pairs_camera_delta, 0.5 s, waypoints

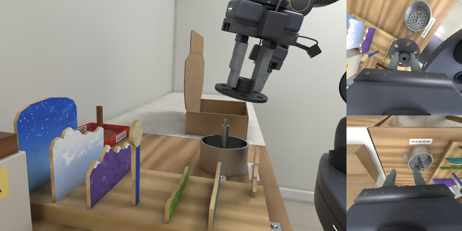R 199 -54 651, -35 90 24, -16 20 -97, 46. L 122 -59 446, -20 92 34, 97 13 20, 30. Base. Camera 246, 4 -98 -21

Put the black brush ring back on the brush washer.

R: position x=+78 y=-47 z=+83 rotation rx=-0.9 ry=+11.2 rz=+0.4 | L: position x=+3 y=+10 z=+123 rotation rx=-6.7 ry=+1.3 rz=-7.8 grip=-30 | base forward=+0 left=+0 turn_left=+0.0
